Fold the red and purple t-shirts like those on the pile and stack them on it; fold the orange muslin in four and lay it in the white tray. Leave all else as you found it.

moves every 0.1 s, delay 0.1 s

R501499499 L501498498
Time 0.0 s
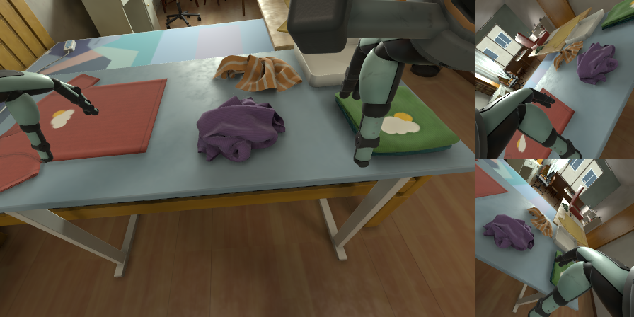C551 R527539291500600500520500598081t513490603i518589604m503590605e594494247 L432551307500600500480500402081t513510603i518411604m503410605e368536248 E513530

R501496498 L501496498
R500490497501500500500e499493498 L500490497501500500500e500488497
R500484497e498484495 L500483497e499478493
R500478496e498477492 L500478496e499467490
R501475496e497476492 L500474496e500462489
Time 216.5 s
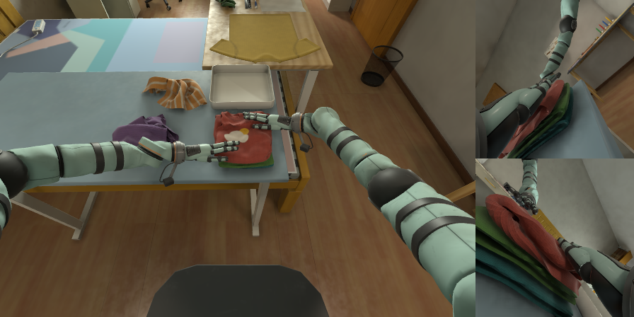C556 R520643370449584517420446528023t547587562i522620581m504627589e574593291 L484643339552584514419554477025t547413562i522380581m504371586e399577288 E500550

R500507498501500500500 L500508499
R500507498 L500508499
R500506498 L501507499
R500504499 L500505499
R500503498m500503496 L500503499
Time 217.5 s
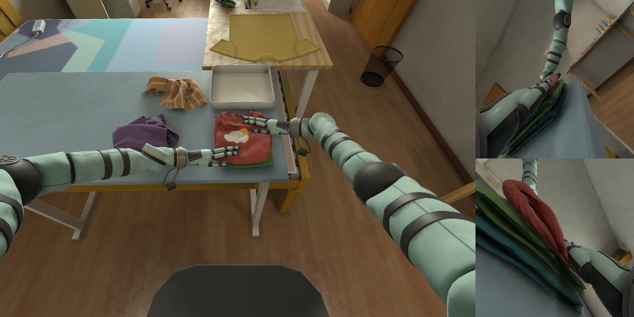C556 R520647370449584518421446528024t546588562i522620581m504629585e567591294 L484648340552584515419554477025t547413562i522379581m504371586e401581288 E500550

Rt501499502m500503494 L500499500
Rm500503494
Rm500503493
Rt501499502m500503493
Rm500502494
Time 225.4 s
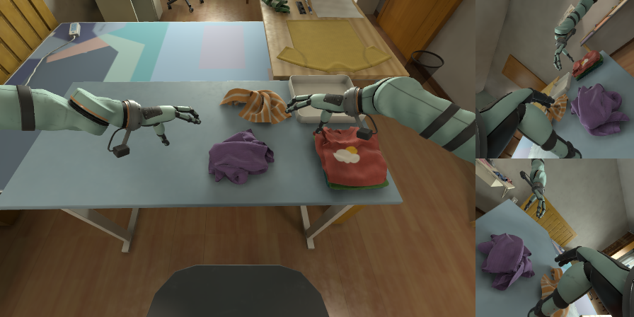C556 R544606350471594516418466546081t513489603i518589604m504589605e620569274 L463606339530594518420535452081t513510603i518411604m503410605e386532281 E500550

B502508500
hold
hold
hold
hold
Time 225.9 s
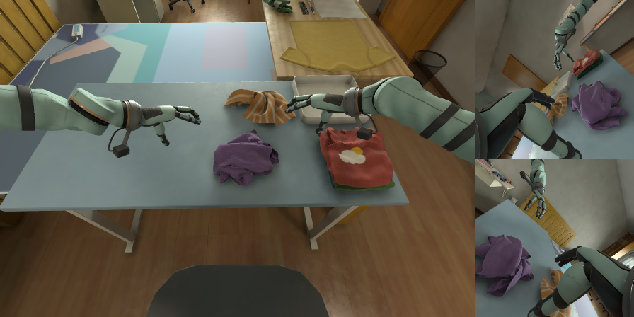C556 R543606351470594516418466546081t513489603i518589604m504589605e618569275 L462606340529594518419534452081t513510603i518411604m503410605e384533281 E500550

hold
hold
hold
hold
hold
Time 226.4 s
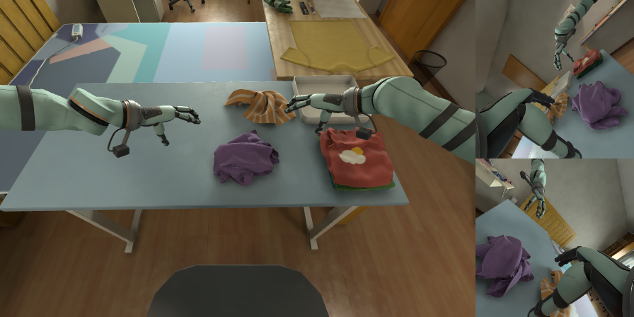C556 R544606351470594516418466546081t513489603i518589604m504589605e618569275 L462606340530594518419534452081t513510603i518411604m503410605e385533281 E500550

hold
hold
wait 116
R499498499499502499500t500509501i500492501m500495500 L500498498499498501500t500491501i500504501m500504500
R497498499499504499500t500515501i500487501m500490500 L501499497498495501500t500485501i500509501m500510500
R495499499498506498500t500516501i500485501m500487500 L502499497498493502500t500484501i500512501m500512500
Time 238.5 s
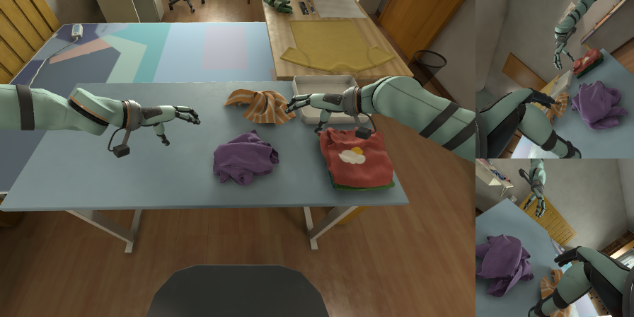C556 R543606351471594516419467549074t513497604i518582605m504585605e618568275 L463606339528594517421533449076t513503604i518415605m503414605e385532281 E500550

R494499499497508497500t500514500i500488500m500487500 L502499497497490503500t500486500i500512500m500512500
R493499499496510496500t500513500i500488500m500488500 L504499496496488503500t500487500i500512500m500512500
R492499499495512495500t500506500i500489500m500488500 L505500495495487504500t500494500i500512500m500512500
R491500500495512495500t500506500i500495500m500489500 L505500495495486504500i500503500m500505500
R491500500495512496500t500504500i500496500m500495500 L506501495495486504500t500491499i500504500
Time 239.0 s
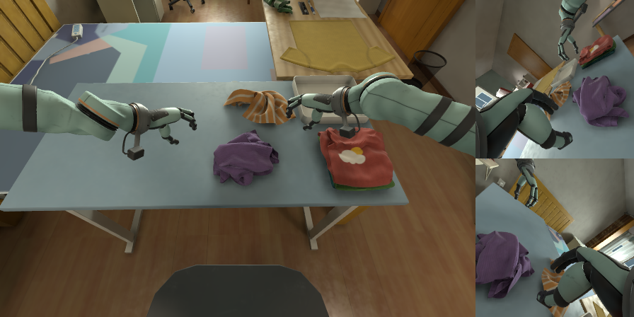C556 R539607351482597513428478566040t513512604i518564605m504566605e617563279 L464607338519597515433523430044t513488604i518432605m503431605e387529284 E500550

R491501499496512496500t499500500i500499500m500501500 L507502495495486504500t500499500m500502500
R492501499496512496500t500507499i500493499m500499500 L508502494495486504500t500497500i500503500m500502500
R492502500495513496500t500501500i500499500 L508503494495486504500t501488498i500511499m500507499
R491502500495513495500t500505500i500497500 L508503494495486505500t500501500i500503500m500504500e519494516
R491502500496512495500t500499500i500502500 L509504495495486505500t500493499i500506499
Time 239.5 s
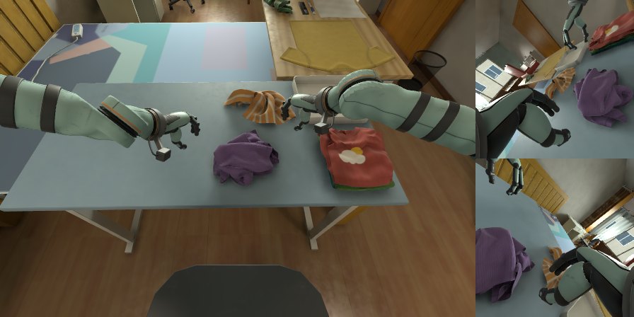C556 R535609351492599507444490583033t513517604i518561605m504563605e612563285 L468609335508599508453511412028t514478603i518440605m503436605e395527290 E500550

R491503500496512496500t500499500 L510505495495486504500t499507501i500497500
R491503500495512496500i500502500 L510505495495486504500
R491504500495512496500 L509506495495486504500
R491507500497512497500 L510512495497486502500
R491510499499513498500 L511518494499487501500t500501500
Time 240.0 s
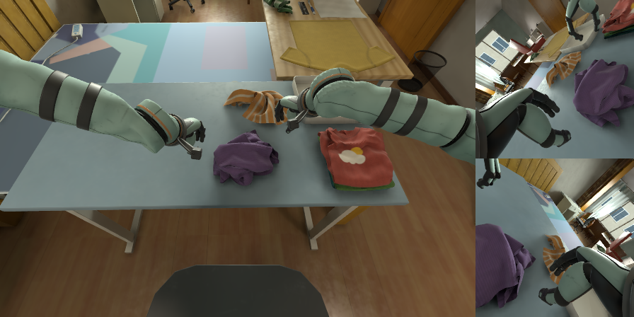C556 R531612351500600500464500593034t513516604i518562605m504563605e604565292 L473614332501600500478500402036t512485604i518437605m503436605e407528298 E500550

R492512499500512499500 L511523494500488500500e524518515
R494512499501510500500 L510524495500490500500
R496510499501508500500 L508520496500493500500
R496506499500505500500 L506513497500495500500
R497502498500502500500 L503506497
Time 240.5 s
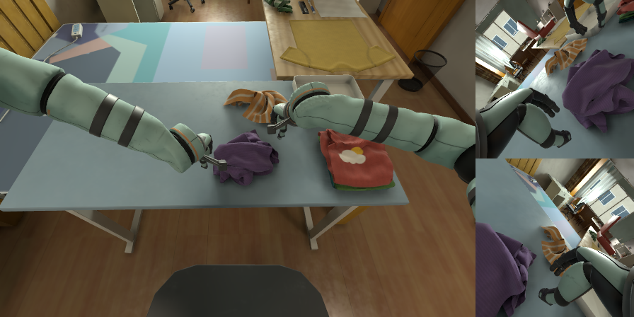C556 R528618351500600500481500598034t513516604i518562605m504563605e598569293 L478625330500600500495500400036t512485604i518437605m503436605e416537304 E500550

R499500498 L500500498501499500500
hold
R500498499 L500499499
R500498499500501500500t500502500i500498500m500498500 Lt500497500i500502500m500503500
R499499499500502500500t500505500i500497500m500499500 L499501499500499499500t500496500m500501500
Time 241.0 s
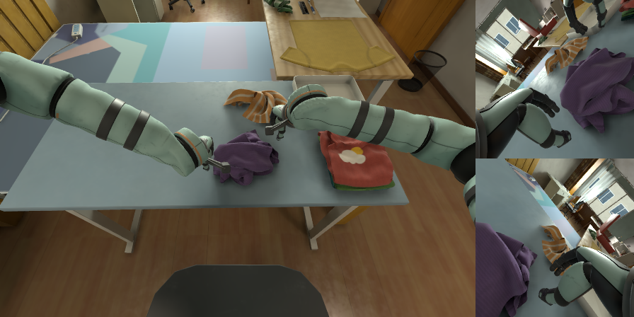C556 R527618351500600500482500598034t513516604i518562605m504563605e598570294 L478626330500600500496500400035t512485604i518437605m503437605e417538304 E500550

R498499499500504500500t500501500i500498500m500499500 L498504499t501487498i500508499m500504499
R497499499500507500500t500506500i500496500m500498500 L497507500500498497500t500498500i500501500m500501500
R496500499500509500500t500499500i500501500m500499500 L497509500499496496500t501490498i500506499m500505499
R494502499500511500500i500501500 L497511500499495495500t500505501i500498501m500501501
R494502499501512500500 L498512500500495494500
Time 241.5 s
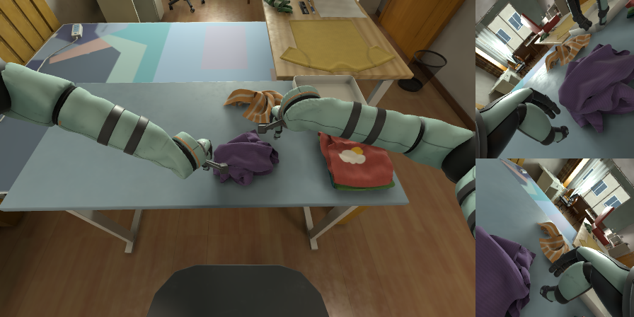C556 R526619351500600500496500600028t513520604i518560605m504561605e594571295 L478631331506600499501499400021t513475603i518443605m503441605e415543304 E500550

R494502498501513500500 L498513499500495494500
R495503498500513499500 L499512499500495495500m500499500
R495503498500512499500 L502511499500496496500
R494503498500511500500 L505511500e507510502
R495504499500510500500 L508511500500498500500
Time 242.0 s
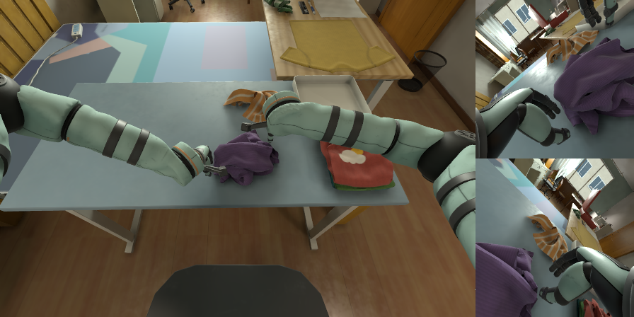C556 R523622351500600500520500598030t513518604i518561605m504561605e587574298 L478638331514599500509498400029t513482604i518440606m503440605e414551303 E500550

R495505499500510500500 L510510499500498500500
R496504498500508500500 L508509499
R497503498501506500500 L504509500500499500500
R498503499501504500500 L502506499
R499502499500502500500 L501504500
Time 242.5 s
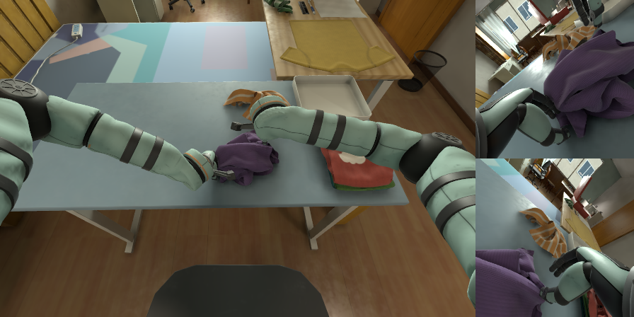C556 R521625351500600500533500594030t513518604i518561605m504561605e582577298 L482644331514599500511498401029t513482604i518440606m503440605e418556304 E500550

hold
hold
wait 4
R501499500 Li500499500m500499501
R503501501
R504503501 L501500498m500498501
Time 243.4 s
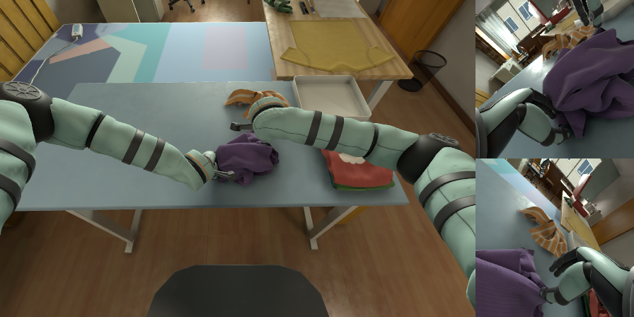C556 R521626351500600500533500594030t513518604i518561605m504561605e582577298 L482644332514599500511499401029t513482605i518440605m503441605e419556304 E500550

R505504501
R504505501
R503506501e500499500
R502507500 Lm501498501
R501507499
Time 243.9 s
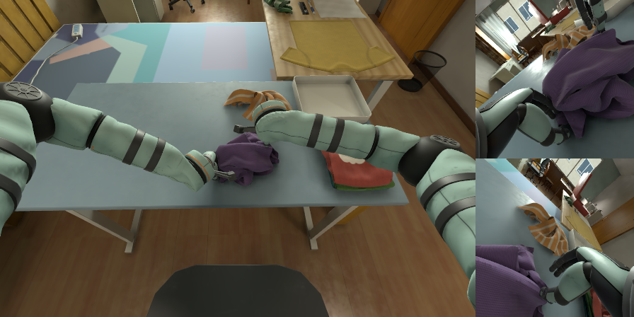C556 R523630352500600500533500594030t513518604i518561605m504561605e583578298 L482645332514599500511499401029t513482605i518440605m503440605e419556304 E500550

R501507499
R501506500
R500505499 Li500499499m500498501
R500503499
R500501499
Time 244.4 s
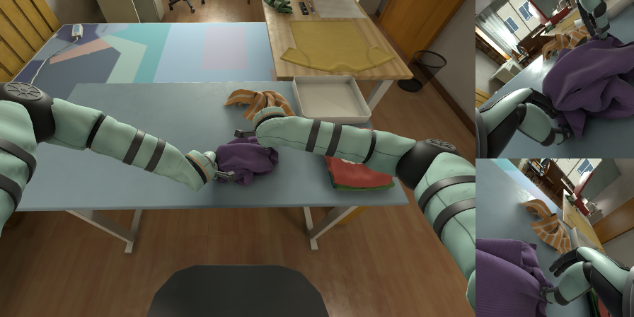C556 R523633352500600500533500594030t513518604i518561605m504561605e583580297 L482645332514599500511499401030t513482605i518439605m504440605e419556304 E500550

Li500500501
Li500501501
hold
hold
R500498498t500501500i500498500m500498500 L500500499t500498500i500503500m500501501
Rt500504500i500496500m500496500 Lt500495500i500506500m500504500
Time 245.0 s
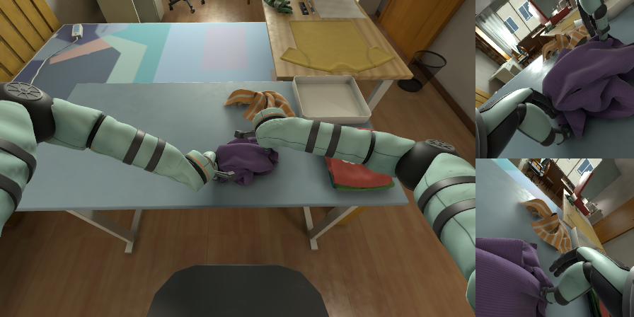C556 R523634352500600500533500594030t513518604i518560605m504561605e583580297 L482644332514599500511499401029t513482605i518440605m504440605e419556304 E500550

R499499497i500496500 L501500499m500505500
R499499497t500504500i500495500m500496500 L501500499t500495500i500506500m500505500
R499498497t500503500i500495500m500496500 L501500499t500496500i500506500m500505500
R499498497t500503500i500495500m499496500 Lt500496500i500506500m500505500
Rt500503500i500495500m499496500 Lt500496500i500506500m500505500
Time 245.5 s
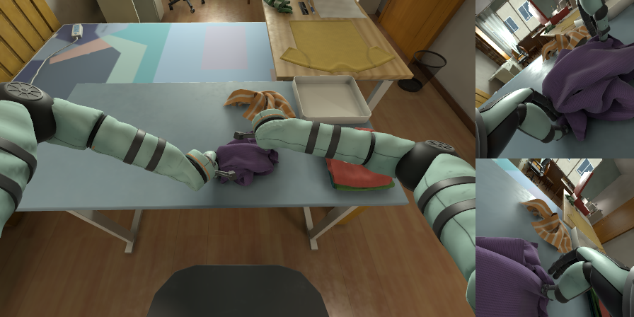C556 R523634351500600500533500594018t513523604i518553605m504554605e583580297 L482645332514599500511498401015t513475605i518449606m504447605e419556304 E500550

R500499497t500503500i500495500m500496500 L500500499t500496500i500507499m500505500
R500499497t500503500i500495500m500495500 Lt500495500i500507499m500505500
R499498497t500504500i500495500m500495500 L501500499t499495500i500506500m500505500
R499498497t500504500i500495500m500495500 Lt499495500i500505500m500504500
R499498497t500504500i500495500m500495500 Lt500495500i500505499m500504500
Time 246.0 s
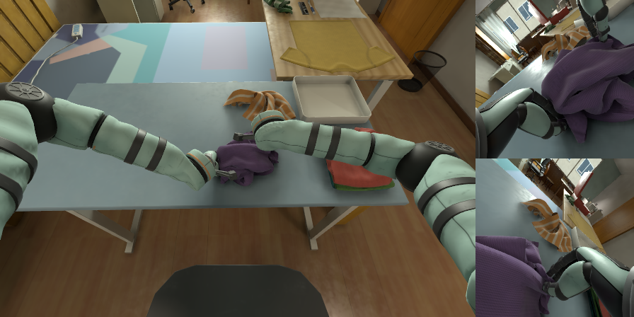C556 R522634350500600500533500594006t513528604i518546606m503548605e583580297 L483645332514599500511498401002t513470605i518456606m504454605e419557304 E500550

Rt500504500i500494499m500495500 L500500499t500494499i500506498m500504500
Rt500504500i500494499m500495500 Lt500492499m500504500
Rt500504500i500495499m500495500 Lt500497499i500502499m500504500
Rt500505500i500495499m500495500 Lm500505500
Rt500506500m500495500 Lt501495499m500504500
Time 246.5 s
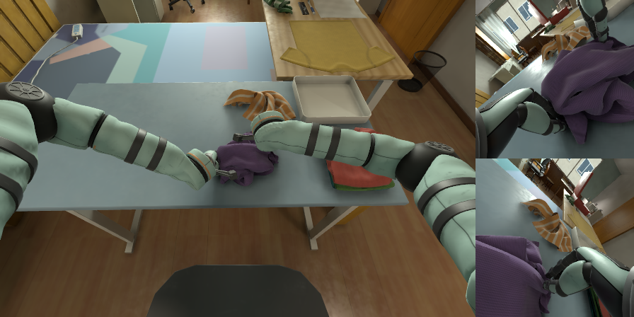C556 R522634350500600500533500594000t513530605i518542605m503541606e583580297 L483644332514599500511498401000t512470606i519458605m504458606e419556305 E500550

Rt500507498i499495498m500497499 Lt502484495i498508497m500503498
Rt502520492i497487494m501493496 Lt503473489i497515494m500506496
Rt503531485i496481490m502490494 Lt504466483i497521490m501509494
Rt504534483i496479489m502489494
Lt505466483
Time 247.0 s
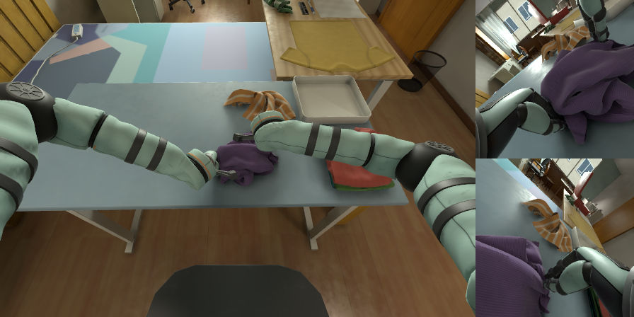C556 R522634350500600500533500594000t512532605i519540605m503537605e583580297 L483645332514599500511498401000t512467605i518459605m502459605e419557304 E500550

Lt505466483i497520489
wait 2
R501496499 L498497500
R502492500 L496493500500501500500
R503487500500499500500 L494488499501503500500
R505481500500498500500 L492482499501504500500t504474488i498517492m503507496
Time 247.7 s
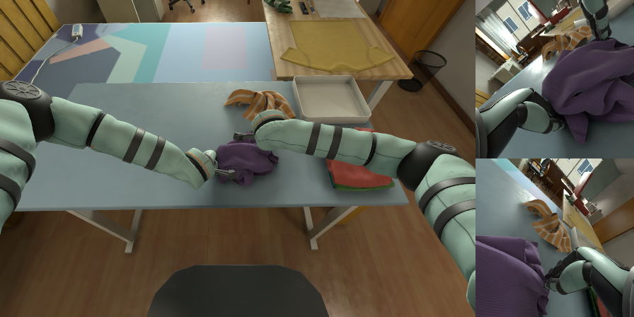C556 R523632350500600500533500594000t512532605i518540605m503537605e584579297 L482643332514599500510498401000t512466605i518458606m502459605e417554304 E500550

R507478500500497500500 L490477500501505501500t502482493i498511495m502504498e489478498
R507477499500496500500 L489474501500506502500e489474497
R508477498500495500500 L488473502500507503500e489473496
R508478497500495500500 L487473502501508504500i501513495
R508479497500495499500 L487473502501508504500
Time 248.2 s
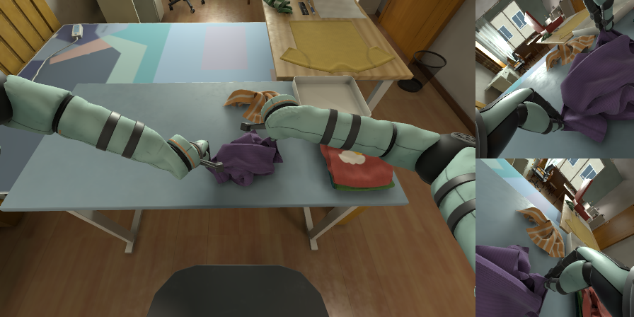C556 R527620350500600500526500597000t512532605i518540605m503537605e591573297 L475630333511599500499500400000t511466605i514456606m503457605e410541302 E500550

R508480497500495499500 L487473503500507504500
R508481496500495500500 L487473503500508505500m501506497
R508480495500494500500 L488472503500508505500
R509479495500494500500 L488472503500507504500e493474490
R509479495500495500500 L488473503500507503500e492476488
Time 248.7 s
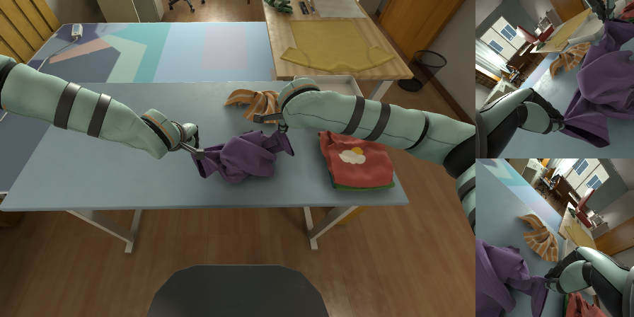C556 R531610348500600501516499599000t512532605i518540605m503537605e598567295 L468616335503600500484500401000t511467605i517457606m503457606e404527296 E500550

R509479495499495500500 L489472503500507502500t503480493i500513495e491479487
R509477495499495500500 L489472503500507501500t503482493i500512495e489478485
R509477495500494500500 L489472503500506500500
R509476495500494500500 L490471503500506500500t502482493
R510477494500495500500 L490471502500507500500
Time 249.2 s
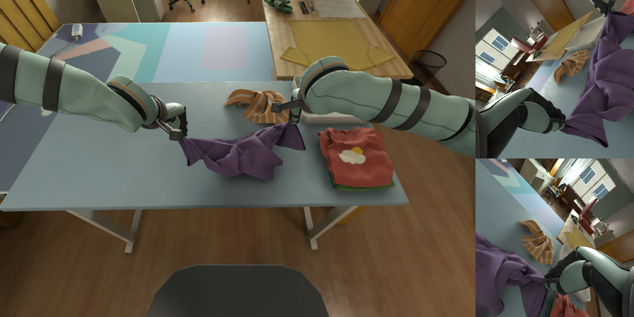C556 R536598346500600500505500600000t512532605i518540605m503537605e605560292 L462601337500600500471500404000t513466605i521459605m503457606e398515287 E500550

R511476494500495500500 L490472502500507500500
R510477494500495500500 L491474502500506500500
R508479494500496500500 L493476503500505500500
R507483495499496500500 L494480502500504500500
R505488496499497500500 L496486501500503501500
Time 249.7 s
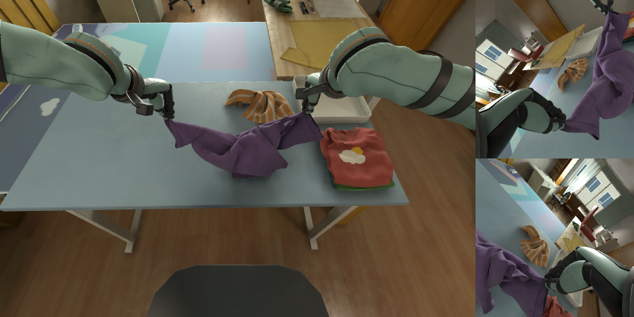C556 R541587343500600501496499600000t512533605i518540605m503537605e610553288 L457588339501600500460500408000t513466605i521459605m503458606e394509279 E500550

R503492498 L498491500
hold
hold
hold
hold
